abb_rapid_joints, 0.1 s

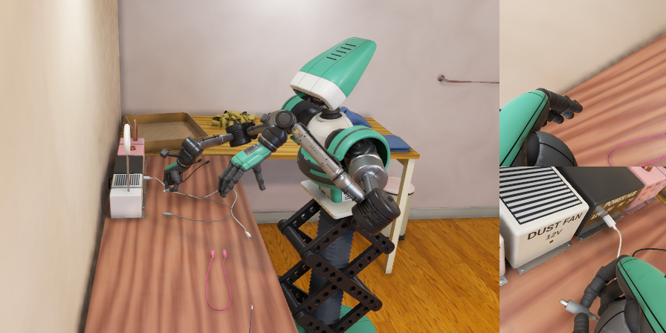R joints 62 44 -57 100 34 -105 116, 560 -256 60, 12 17 -98, 28 -95 -13, 0, tips 18 35 106, 19 56 107, 6 45 62, -10 42 56, -22 42 51. L joints 75 69 -31 121 74 -98 40, 468 285 320, 0 0 -100, -100 0 0, 96, tips 15 12 123, 21 -106 124, 4 -106 125, -12 -107 122, -28 -104 102. Torso joints 214. Base. Camera 890 1430 893, -33 -86 -38, -94 33 7
T_ROB_R: MoveAbsJ [61.5,44.2,-56.5,99.5,34.0,-104.9,116.3], vmax, fine, tool0;
T_ROB_R: g_MoveTo 0.3;
T_ROB_R: Set_thumb [17.7,35.2,105.8];
T_ROB_R: Set_index [18.6,55.9,107.3];
T_ROB_R: Set_middle [6.3,45.1,62.5];
T_ROB_R: Set_ring [-10.5,42.0,56.3];
T_ROB_R: Set_little [-22.1,42.0,51.1];
T_ROB_L: MoveAbsJ [74.5,69.4,-31.3,121.1,73.8,-98.1,40.4], vmax, fine, tool0;
T_ROB_L: g_MoveTo 96.0;
T_ROB_L: Set_thumb [15.1,12.0,123.1];
T_ROB_L: Set_index [21.1,-105.7,124.2];
T_ROB_L: Set_middle [4.0,-106.2,125.3];
T_ROB_L: Set_ring [-12.5,-106.9,121.5];
T_ROB_L: Set_little [-28.1,-104.4,102.2];
Set_torso [214.2];
Set_base [0.0,0.0,0.0];

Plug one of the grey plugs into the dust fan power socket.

T_ROB_R: MoveAbsJ [59.7,44.3,-53.7,96.9,35.5,-106.3,121.6], vmax, fine, tool0;
T_ROB_R: g_MoveTo 0.0;
T_ROB_R: Set_thumb [18.7,42.9,102.4];
T_ROB_R: Set_index [19.9,48.1,103.2];
T_ROB_R: Set_middle [6.3,44.3,63.0];
T_ROB_R: Set_ring [-10.2,42.0,56.3];
T_ROB_R: Set_little [-21.5,41.3,51.5];
